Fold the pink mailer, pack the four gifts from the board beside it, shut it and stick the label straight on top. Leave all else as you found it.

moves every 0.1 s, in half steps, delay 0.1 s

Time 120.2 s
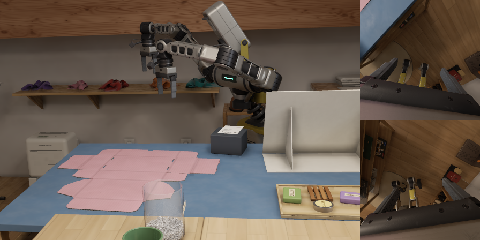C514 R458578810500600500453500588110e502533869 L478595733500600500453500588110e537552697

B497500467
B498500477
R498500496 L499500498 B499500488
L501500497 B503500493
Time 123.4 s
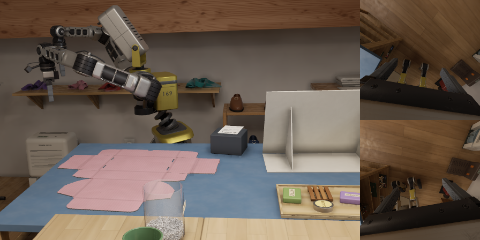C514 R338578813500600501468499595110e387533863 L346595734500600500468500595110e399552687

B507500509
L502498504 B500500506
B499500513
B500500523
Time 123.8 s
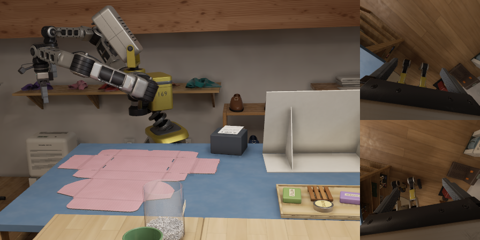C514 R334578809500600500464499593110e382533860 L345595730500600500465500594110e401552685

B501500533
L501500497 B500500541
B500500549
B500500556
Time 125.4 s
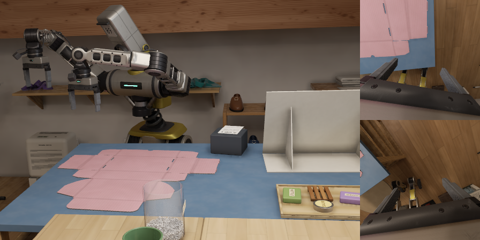C514 R344578716499600500409499541110e342533784 L407595668500600500409500541110e480552676

B500500562
B500500555
B499500548
L498500501 B499500540
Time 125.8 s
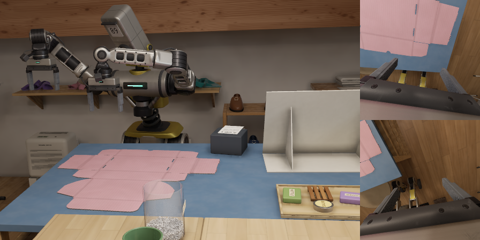C514 R357578698499600500403499524110e342533766 L427595662500600500403500524110e497552683

B500500532
R498500501 B500500523
B500500513
R499500503 L498498501
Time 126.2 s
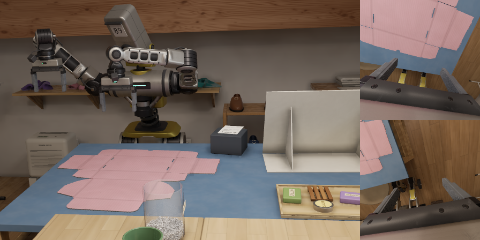C514 R364578690499600500401499515110e342533758 L437595660500600500401500516110e503552687

hold
hold
hold
hold
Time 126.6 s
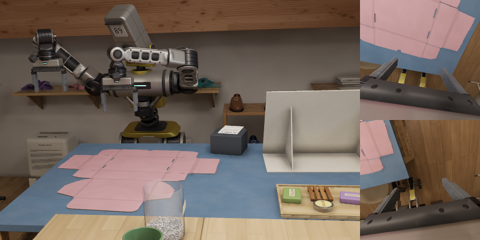C514 R364578690499600500401499515110e342533758 L437595660500600500401500515110e503552686

R498500501
R494498501499502498500
R485498501496506497500
R474496502494510497500
R466494504493514495500e486508525
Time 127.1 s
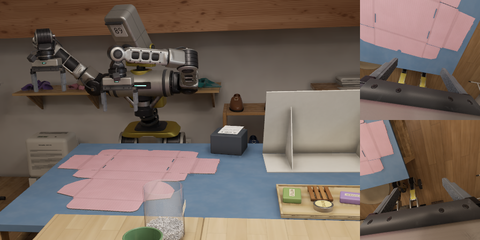C514 R361578690501600498402501518110e340535760 L437595660500600500401500515110e503552686

R458494506492518493500e485510532
R450496508488520490500e481518537
R444500509487522489500e477526542
R438502512486524487500e473532543
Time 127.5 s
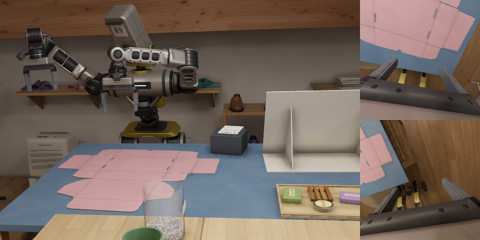C514 R352577692506599490405509531110e336538768 L437595660500600500401500515110e503552686

R435506514485526483500e469540545
R433514515485526481500e469546545
R434524512484526479500e470554543
R438532510485526476500e470562538
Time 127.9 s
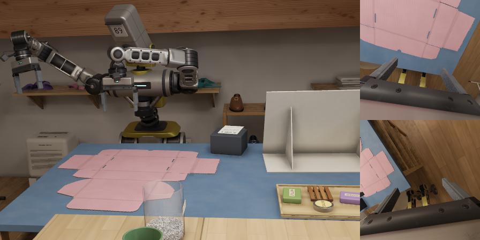C514 R338579695517596477415526546110e330548778 L437595660500600500401500515110e503552686

R444542505487526475500e471570531
R452550498488524472500e471576522
R465558489487520471500e472584512
R479564477489516470500e477584499
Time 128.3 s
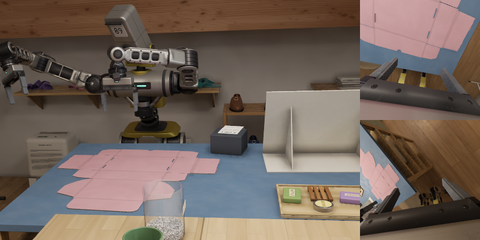C514 R326588695530588463432547557110e323565783 L437595660500600500401500515110e503552686

R496570466491512471500e481586485
R513570452493508470500e483586473
R534566439494504471500e490584460
R551560428494500476500e493576443
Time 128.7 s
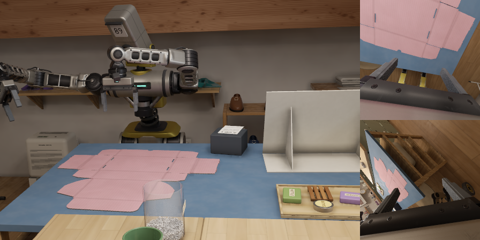C514 R327603687546576454450565558110e320584777 L437595660500600500401500515110e503552687

R568552419495494478500e501564432
R587538412497488481500e508552419
R603528412497486486500e513538412
R615518413496484493500e518522409
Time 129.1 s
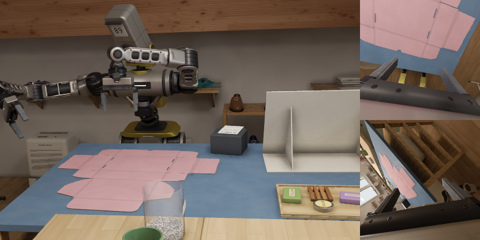C514 R343614669560567455458574553110e321596760 L437595660500600500401500515110e503552686

R620508419497480499500e525512406
R621500430498478505500e530496406
R614496443498478513500e532480414
R602494454495478521500e534470422
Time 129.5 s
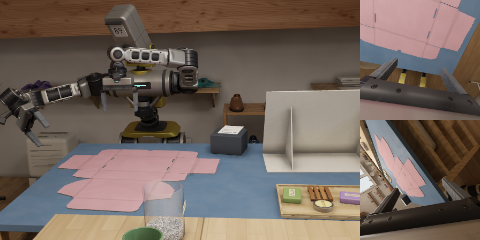C514 R369615652566567464449574545110e328595739 L437595660500600500401500515110e503552686

R586496462494478528500e535462430
R568498471495478534500e536450436
R550498479495480539500e533446447
R532496483494482541500e532444458 Le498502501
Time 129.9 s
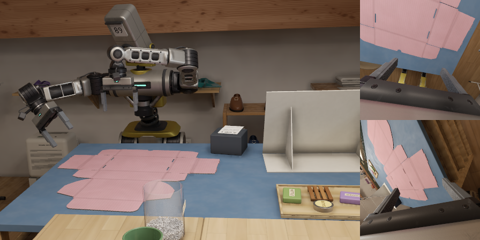C514 R387614644555579472428561532110e335585725 L437595660500600500401500515110e503552686

R515494485494484541500e531442468
R504490487494486541500e531446473
R495486487494488541500e530444480
R489484488495490539500e528448485
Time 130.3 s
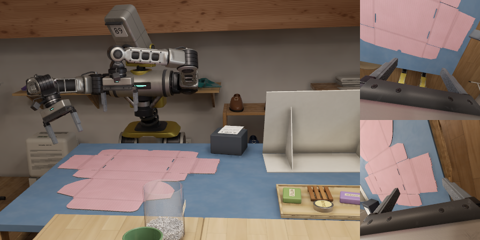C514 R390613641531592474409536520110e342573719 L437595660500600500401500515110e503552687

R483480489495494534500e526454489
R481480490495496530500e521460493
R482480491494496528500e520464494
R485482492496496522500e517468498
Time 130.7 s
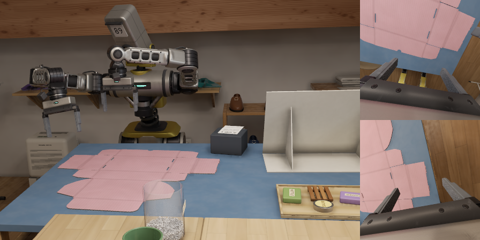C514 R386609638508596472402513515110e347564717 L437595660500600500401500515110e503552687

R486484494496498518500
R489486497498500514500
R495492498500500509500
R497496499
